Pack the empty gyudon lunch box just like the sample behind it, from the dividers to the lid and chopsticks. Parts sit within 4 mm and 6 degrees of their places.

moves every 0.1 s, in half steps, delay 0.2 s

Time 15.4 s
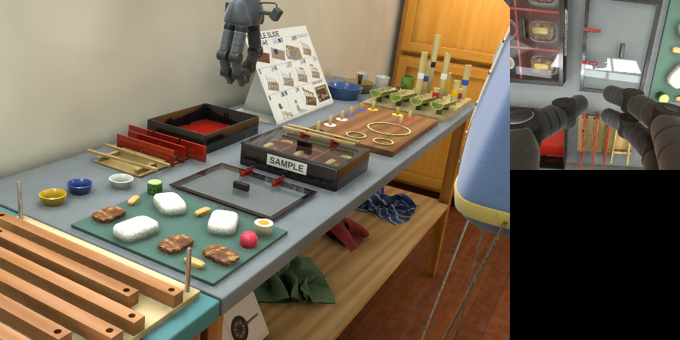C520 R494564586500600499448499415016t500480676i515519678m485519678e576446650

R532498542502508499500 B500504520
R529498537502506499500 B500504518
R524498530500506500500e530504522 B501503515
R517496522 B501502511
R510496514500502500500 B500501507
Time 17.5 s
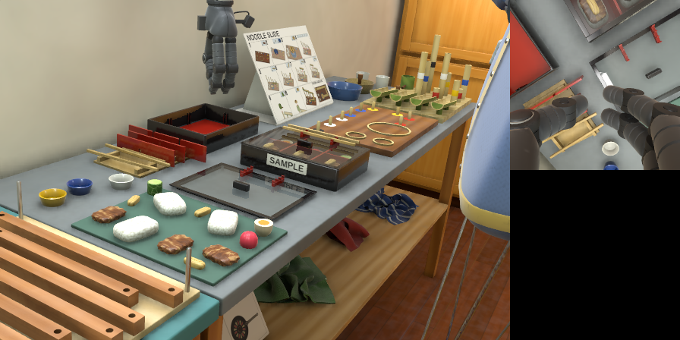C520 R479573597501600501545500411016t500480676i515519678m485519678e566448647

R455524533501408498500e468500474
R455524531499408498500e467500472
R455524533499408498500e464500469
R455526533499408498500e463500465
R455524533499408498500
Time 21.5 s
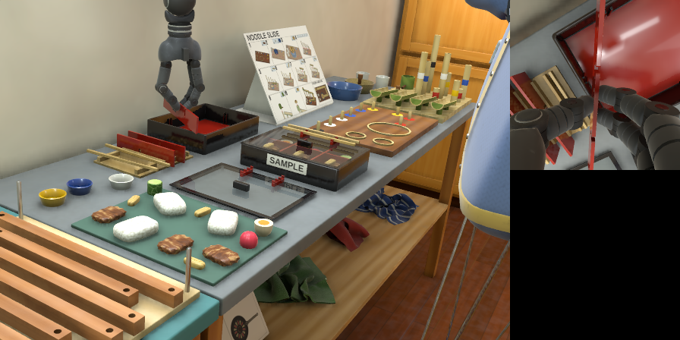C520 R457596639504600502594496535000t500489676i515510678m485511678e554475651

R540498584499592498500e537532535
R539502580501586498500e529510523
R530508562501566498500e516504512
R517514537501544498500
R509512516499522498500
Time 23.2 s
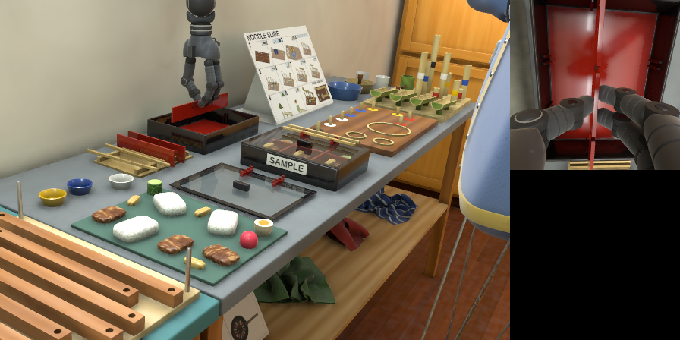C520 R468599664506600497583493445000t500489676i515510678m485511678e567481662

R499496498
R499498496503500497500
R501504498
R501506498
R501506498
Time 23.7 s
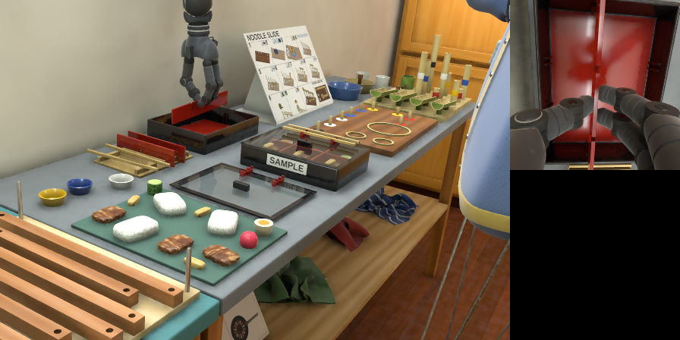C520 R468599664509600500583493445000t500489676i515510678m485511678e564480660

R501506496498500501500
R501506496497500503500
R501508498
R502508499497500503500
R502508499
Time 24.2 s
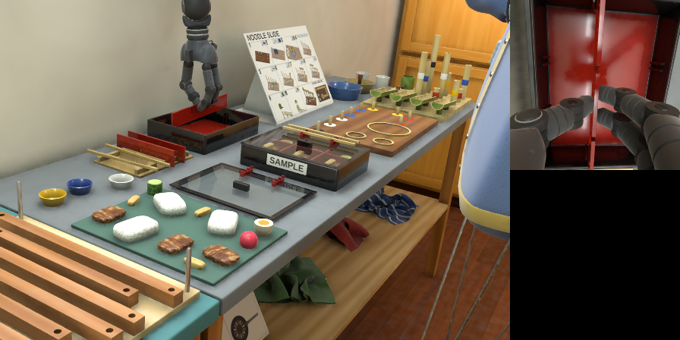C520 R468602664509600500583492445000t500489676i515510678m485511678e564482660

R504506499
R501506498
R501506496
R501508496
R501508498
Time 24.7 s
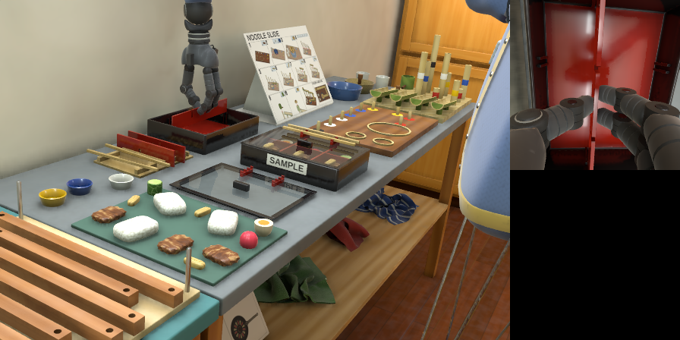C520 R468605664508600498584493446000t500489676i515510678m485511678e565484662

R501508498
R501506498
R501506498
R501508498
R501508498
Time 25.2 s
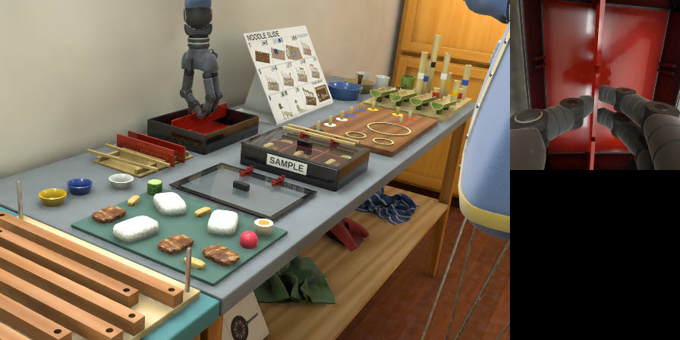C520 R468608664508600498584493446000t500489676i515510678m485511678e565486662

R501508498
R501508498
R501508496
R501506496
R501506498
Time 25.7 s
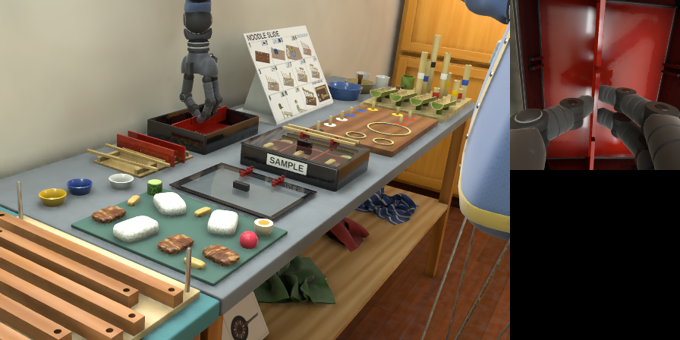C520 R468611664508600498584493446000t500489676i515510678m485511678e564487662

R501504498
hold
hold
R501496498
hold
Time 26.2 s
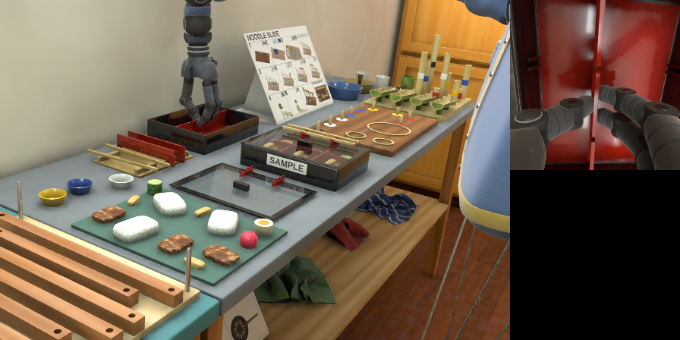C520 R468613664508600498584493446000t500489676i515510678m485511678e564489662

R503496495
R509496493
R510496491
R512496490
R514496490
R514496490
R516496489
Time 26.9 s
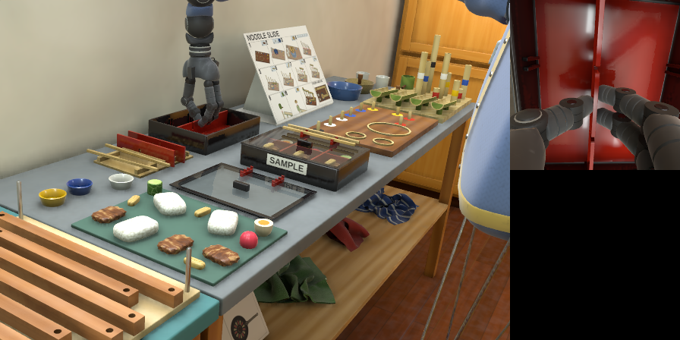C520 R469613663507600498584493446000t500488676i515510678m485510678e565488663

R516496489
R516496489
R514496490
R514498490
R514498490
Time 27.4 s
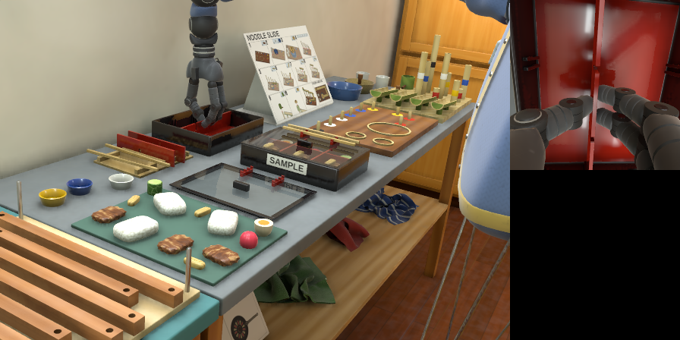C520 R472613661507600498584493446000t500488676i515510678m485510678e568488664

R516498489e502500501
R516498489
R516496489
R516498491
R516498491
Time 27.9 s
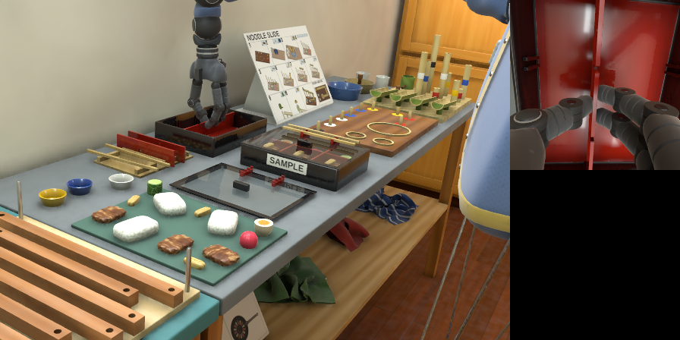C520 R475613660507600498584493446000t500488676i515510678m485509678e570487665

R516498489
hold
hold
hold
hold
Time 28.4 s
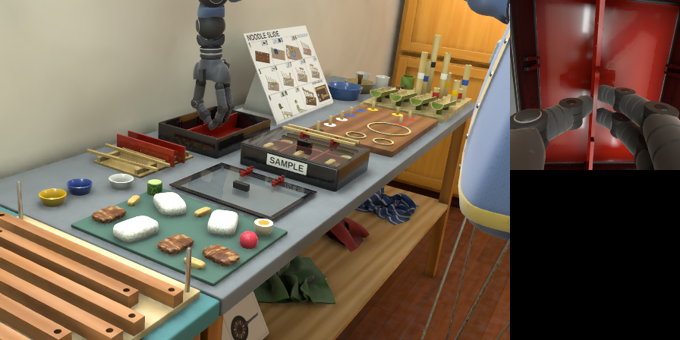C520 R477613658507600498584493446000t500488676i515510678m485510678e572487666

hold
Rt500514494i500489495m500490495
Rt500505498i500496498m500496498
Rt500499500i500501500m500501500
Rt500498500i500502500m500502500
Rt500497500i500503500m500503500
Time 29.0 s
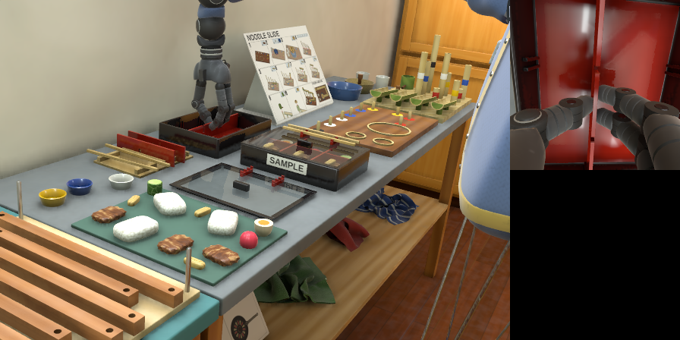C520 R477613658508600498584493446001t500487676i515511678m485511678e572487666

Rt500496500i500504500m500504500
Rm500503500
Rt500499500i500503500m500503500
Rt500499500
hold
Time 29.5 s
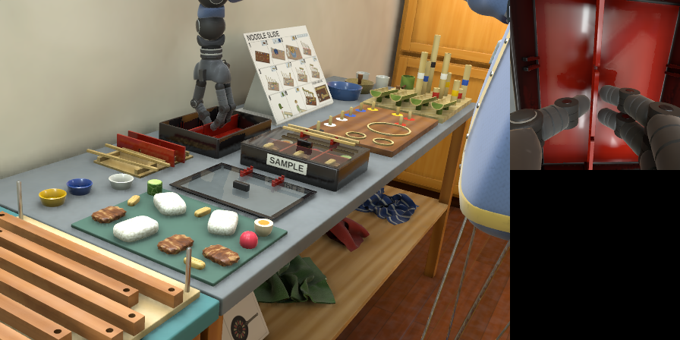C520 R477613658508600498584493446010t500483677i515515678m485515678e572487666

R499492498
R501472498
R500448492500498500500t500496500i500504500m500504500
R498440455500490500500t500488500i500512500m500513500
R491448411499480502500t500480500i500520500m500520500e483472484
R487470379499472502500t500479500i500522500m500522500e468478476
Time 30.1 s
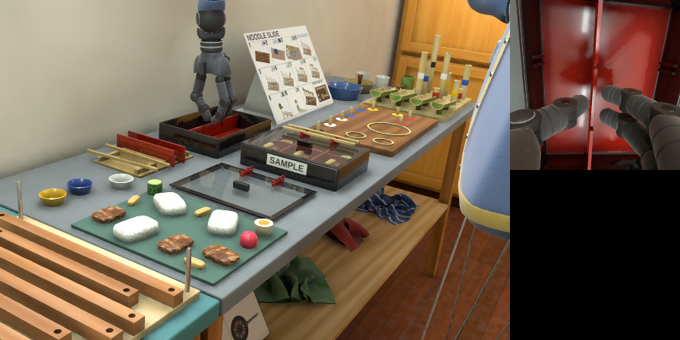C520 R477607657507600498584493447015t500480677i515518678m485518678e573485666

R485486367499468502500e459490472
R486498361498466501500e451496468
R486498361497466503500e448496465
R486498361497468503500t500499500
R486496361499468502500
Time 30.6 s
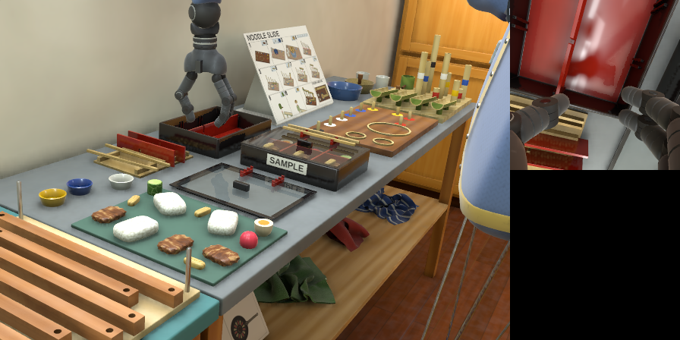C520 R473602625506600499596494471062t500457677i515541678m485541678e565479660

R486496361499468502500
R486498361499468502500e437498445
R486498363497468503500e438494441
R486496361499466502500
R486496361499466502500
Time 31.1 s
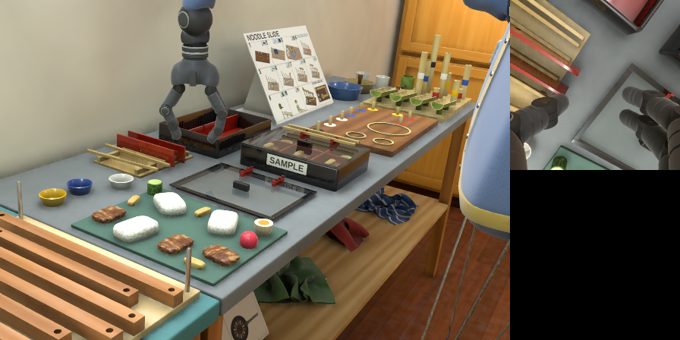C520 R469602590503600500600497500063t500457677i515542678m485542678e550477648

R486498361499466502500
R486498363499468502500e436500422
R486498363499468502500e436500414
R486502363499468502500e440500411
R486510371499470502500
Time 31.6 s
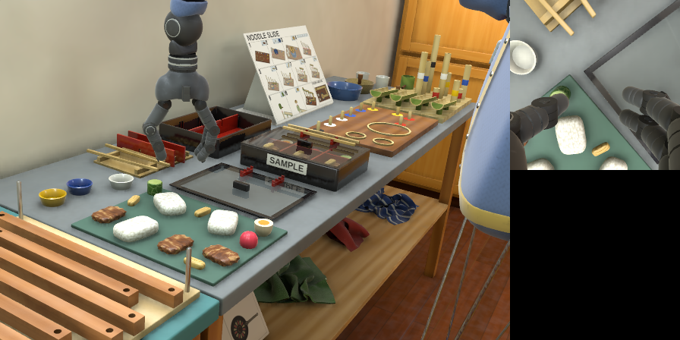C520 R464602554502600500595498530063t500457677i515542678m485542678e533475629

R492522405499478502500
R497530445499488502500
R498522480
R498506494498498501500
R501498498
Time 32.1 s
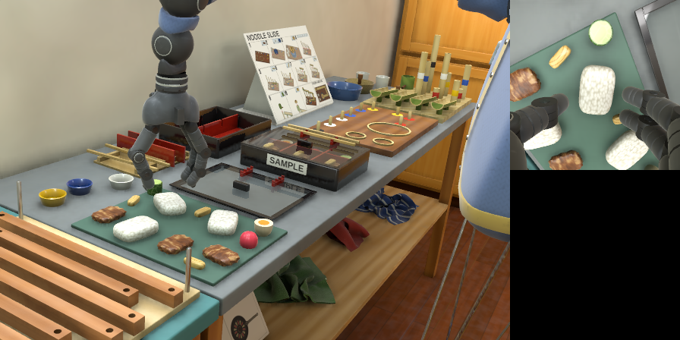C520 R462607530500600500588500548063t500457677i515542678m485542678e520477610

R503498497500500500500
R502502499
R505518503502506501500
R508538506502512501500t500504500i500495500m500496500
R509548504500510500500t500505500m500495500
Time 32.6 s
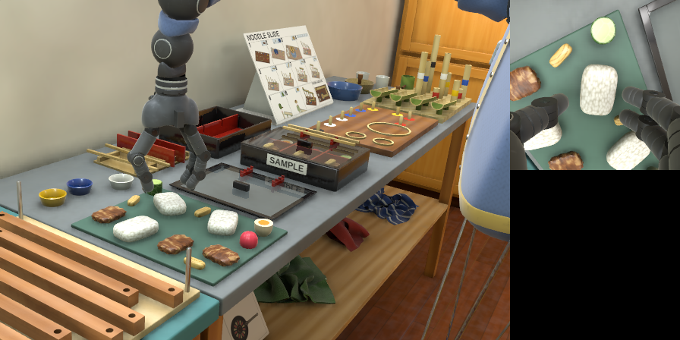C520 R461608530500600500588500548063t500457677i515542678m485542678e520478609

R504544501t500505500i500495500m500495500
R502526499t500505500i500494500m500495500
Rt500505500i500494500m500495500
Rt500500499i500494500m500495500
Rt500501500i500499500m500499500
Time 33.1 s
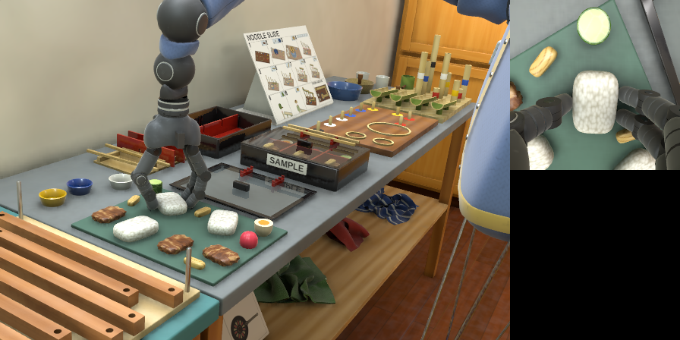C520 R462618531500600500590500543051t500463677i515536678m485536678e518486610

Rt500505499i500497499m500498499
Rt500507499
Ri500496499m500497499
hold
R501494498
R501474498
R502450501e509466502
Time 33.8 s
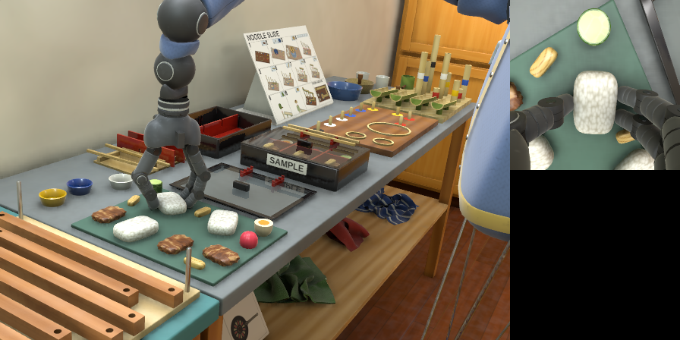C520 R462618531500600500590500543047t500464677i515534678m485534678e518486610

R505426526500496500500
R511418555500492500500
R516438593500488500500
R521470617500484500500
R522494629501482498500e563486584
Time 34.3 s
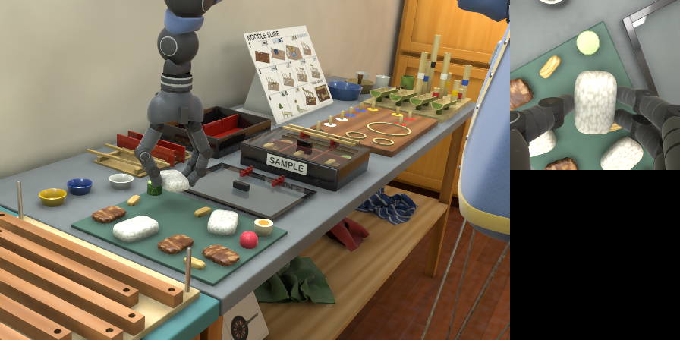C520 R463605537499600500589501545046t500465676i515533678m485534678e524476615

R522498629501480498500e564488578
R522498629502480499500e564492573
R524496628500482500500e568496572
R524494628500482500500e572496571
R524496630500482500500t500504499i500496499m500497500e570498563
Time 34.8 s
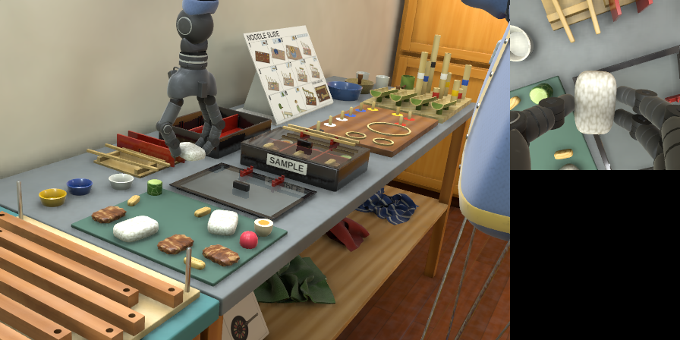C520 R469602569500600500580500560045t500466676i515533678m485534678e541471637

R524498628502482499500e566498556
R521496627502480499500e565500552
R521496627502480499500e564504550
R522496629500482500500e568530558
R521498627500482500500e565536554
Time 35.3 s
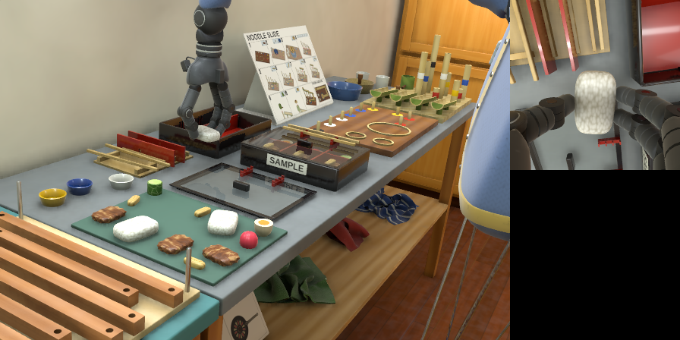C520 R475602604500600499569501572044t500466676i515532678m485533678e560469653

R522504621502484499500e556524542
R517508591502488501500e536512525
R511512555502492501500
R505510524
R502502506502498499500
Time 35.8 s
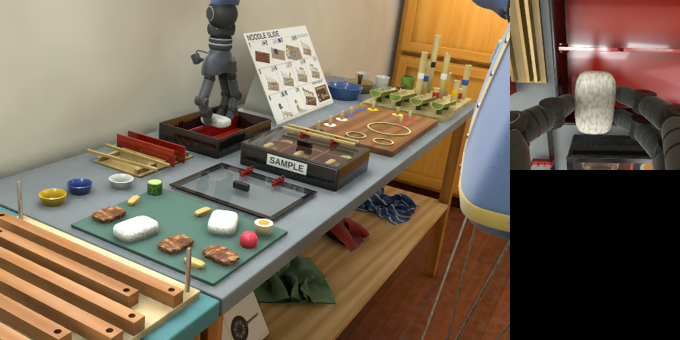C520 R480603635500600499557501582044t500466676i515532678m485533678e576474666

hold
hold
R501516496
R501538496e492546508
R501554498e493564512
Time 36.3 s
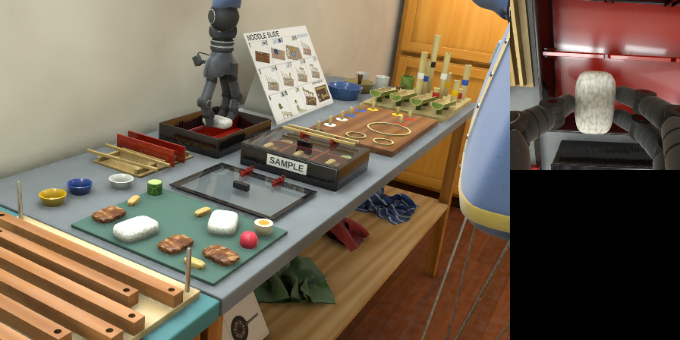C520 R481605639500600500556500583044t500466676i515532678m485533678e577475666

R502554499t500503500e494556510
R501540498t500501500i500499500m500499500
R501524496t500499500i500501500m500501500
R503510495t500498500i500502500m500502500
R503500497499500502500t500496500i500504500m500504500
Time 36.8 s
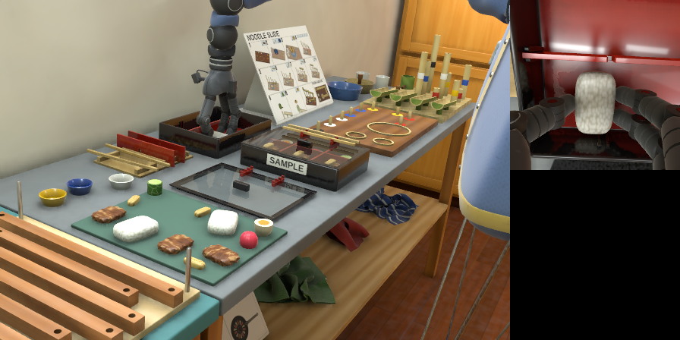C520 R481617639500600500556500583044t500466676i515532678m485533678e575485668

R502492499490500509500t500496500i500505500m500505500
R500488500478500517500t500495500i500506500m500506500
R499484496461500525500m500504500
R495478491451500533500
R495478489451500533500
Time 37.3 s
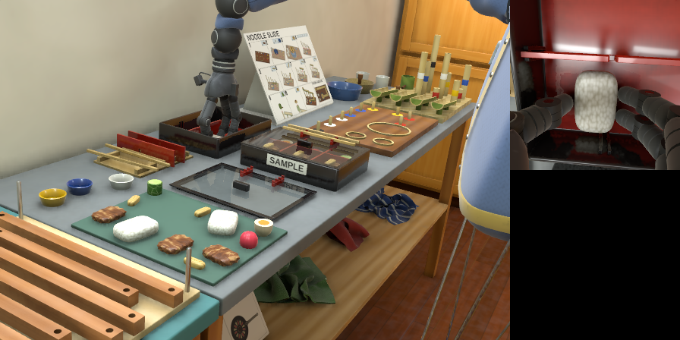C520 R481618638494600493555509583054t500461676i515537678m485538678e582488672

R492480486456500529500t500499500
R492488486469500521500
R494492487479500514500e534526511
R497492490488500510500
hold
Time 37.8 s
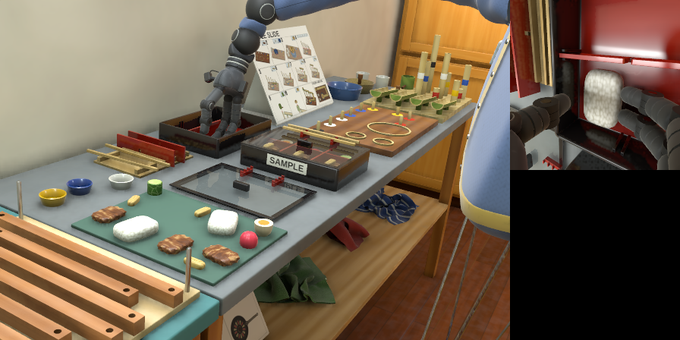C520 R479614635472586458548550572059t500459676i515540678m485540678e605501682

hold
hold
R509478510
R516460520503500497500
R516454518521500486500
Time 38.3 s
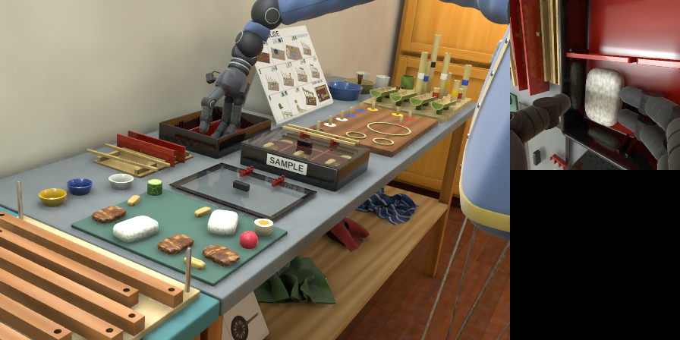C520 R478613634469583454546556569059t500459676i515540678m485540678e609502683

R508458506540500472500
R496464495554500464500e377424454
R492472486558502461500t500498500i500502500m500502500e355452443
R487480454546512464500e355470437
R482486416534526472500e362472431
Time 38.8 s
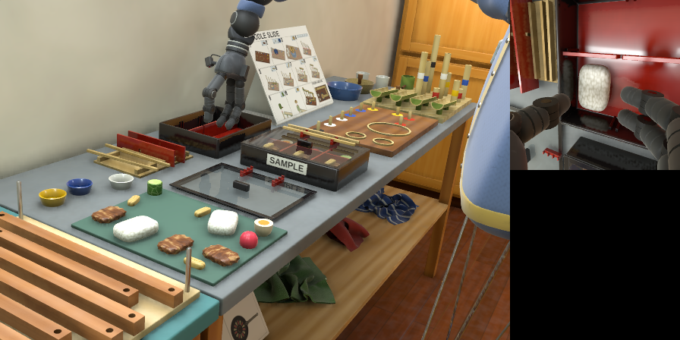C520 R481604638482595474553532579059t500459676i515540678m485540678e599490679

R476492386520538484500e380456428
R473494368509544493500e398468433
R471496363503546497500
R471498363499548498500e417496441
R470498365500548500500e419482434
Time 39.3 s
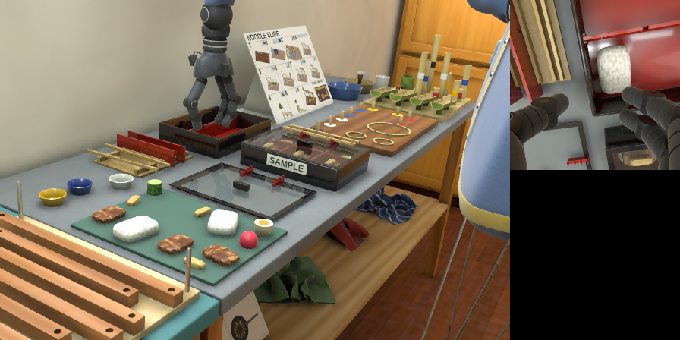C520 R475602614500600500578500563062t500457676i515542678m485542678e563481660

R472498364500546500500e421492433
R472496363500546500500e423508434
R472498364498548501500e425516432
R472498364498548501500e425492417
R472498364500546500500e424490409
